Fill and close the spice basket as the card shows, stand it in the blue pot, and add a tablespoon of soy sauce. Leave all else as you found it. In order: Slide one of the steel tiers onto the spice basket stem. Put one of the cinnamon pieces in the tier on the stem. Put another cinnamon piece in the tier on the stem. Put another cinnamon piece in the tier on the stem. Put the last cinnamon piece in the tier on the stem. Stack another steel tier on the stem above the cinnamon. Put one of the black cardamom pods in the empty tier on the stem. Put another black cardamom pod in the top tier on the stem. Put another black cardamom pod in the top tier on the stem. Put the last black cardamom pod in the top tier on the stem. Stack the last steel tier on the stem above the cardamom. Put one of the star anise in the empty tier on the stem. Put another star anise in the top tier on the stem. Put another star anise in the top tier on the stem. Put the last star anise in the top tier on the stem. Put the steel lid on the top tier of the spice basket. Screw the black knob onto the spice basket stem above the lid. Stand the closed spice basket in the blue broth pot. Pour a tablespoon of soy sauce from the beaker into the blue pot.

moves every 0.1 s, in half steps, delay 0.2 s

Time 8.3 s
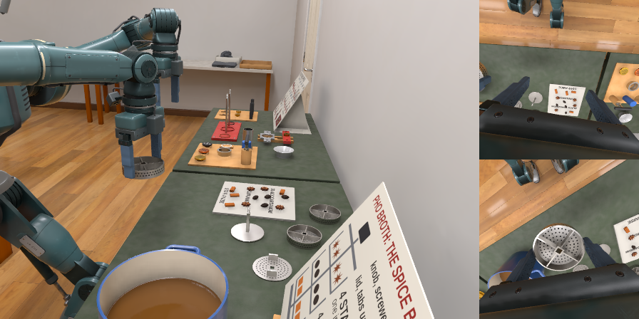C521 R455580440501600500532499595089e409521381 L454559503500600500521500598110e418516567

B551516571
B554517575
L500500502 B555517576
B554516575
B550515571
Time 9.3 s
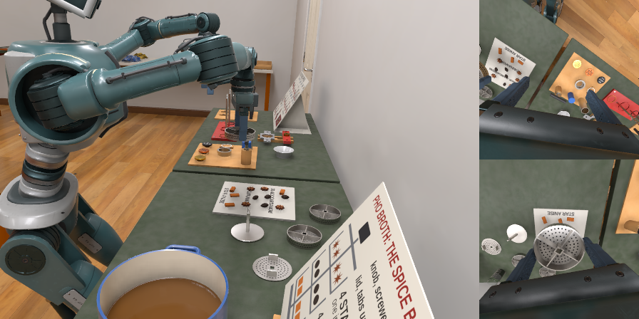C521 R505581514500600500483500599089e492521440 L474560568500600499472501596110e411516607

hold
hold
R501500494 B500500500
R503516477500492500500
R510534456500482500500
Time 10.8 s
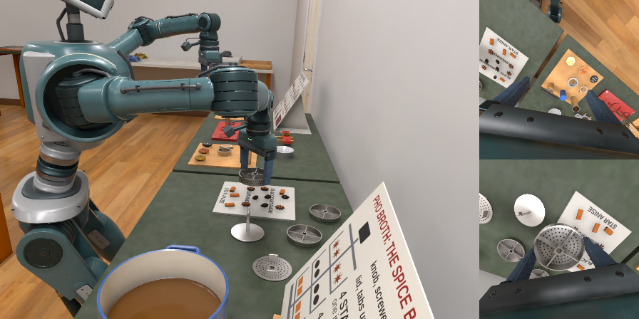C521 R514606483500600500437500578089e499532414 L474560573500600499468501595110e409516610

R503512482
hold
hold
hold
hold
R493490480500508500500
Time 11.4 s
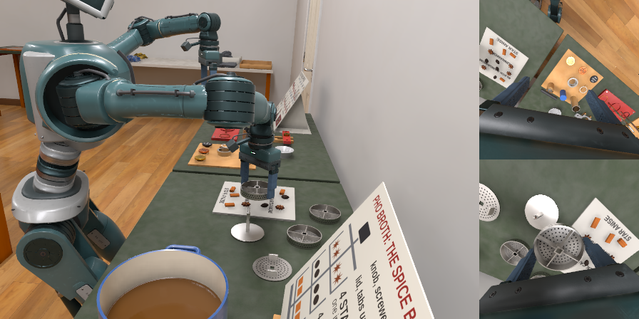C521 R516611477500600500432500573089e497536407 L474560573500600499468501595110e409516610

R485482454500516500500
R479488437500522500500
R476502433500522500500
R481510446500518500500
R489510465500512500500
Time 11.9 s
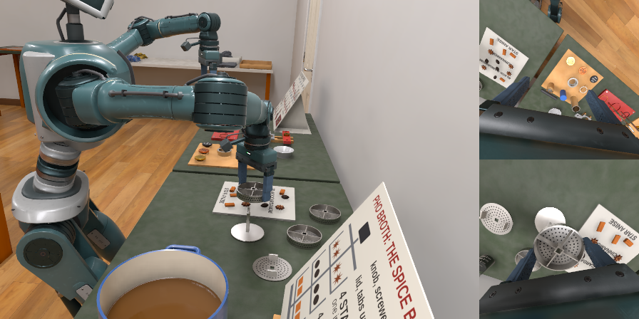C521 R512609465500600501443499582089e492535395 L474559573500600499468501595110e409516610

R494506484499506502500
hold
R500500500
hold
hold
R500512500e502496505
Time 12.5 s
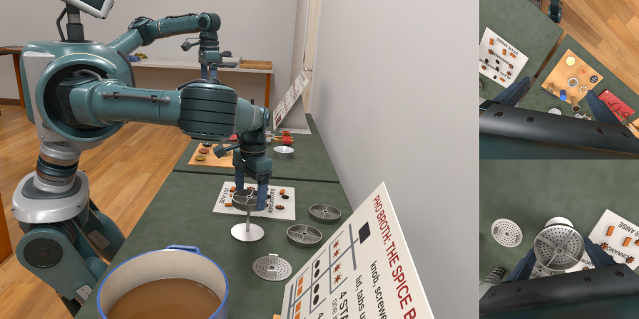C521 R510610460499600501447499585089e489536391 L474560573500600499468501595110e409516610

R499526502500502500500
R499528502
R500526500
R500534500
R500542500
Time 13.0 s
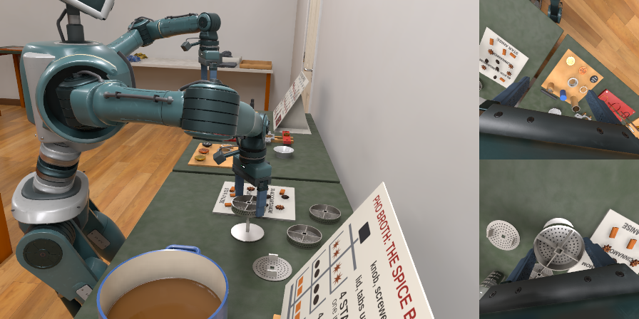C521 R510615461499600501448499585089e490537392 L474559573500600499468501595110e409517610

R498550499
R500550500
R500546500
R500536500
R500520500
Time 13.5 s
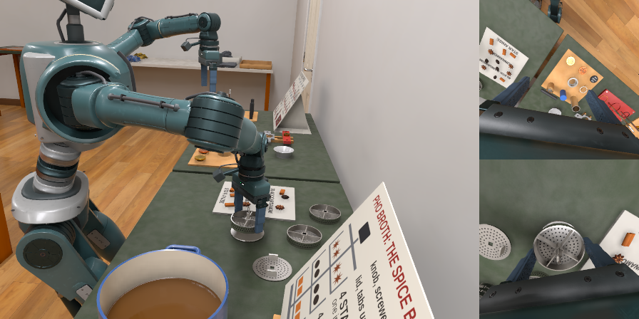C521 R510628461499600501448499586089e492543395 L474560573500600500468501595110e409517610

R500506500
hold
hold
R500500500500500500514
hold
hold
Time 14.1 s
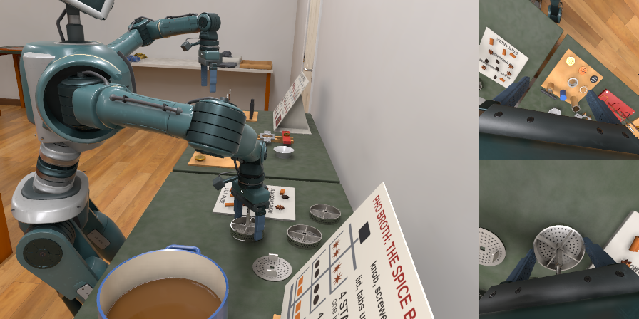C521 R510631461499600501448499586089e492544395 L474560573500600499468501595110e409517610

hold
R500484500
R500456500
R500426500
R500408500e488458482
